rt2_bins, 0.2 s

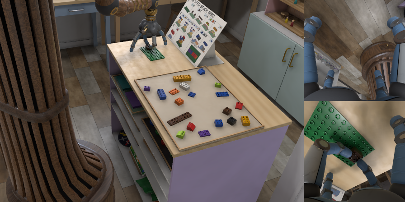R 738 -144 803, 0 1 -100, 59 80 0, 25, tips 0 -22 163, 115 0 177, 0 22 163, -116 0 176. L 428 494 640, 0 0 -100, 85 -53 0, 195, tips 0 110 179, 110 0 179, 0 -110 179, -110 0 179. Base. Camera -848 -930 1787, 71 33 -62, 46 -89 5

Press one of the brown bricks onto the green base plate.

0 128 128 131 128 128 128 242 128 118 136 128 128 128 128 143 140 128 128 128 128 128 128 128 128 128 0 128 128 128 128 128 128 128 128 128 128 128 128 128 128 128
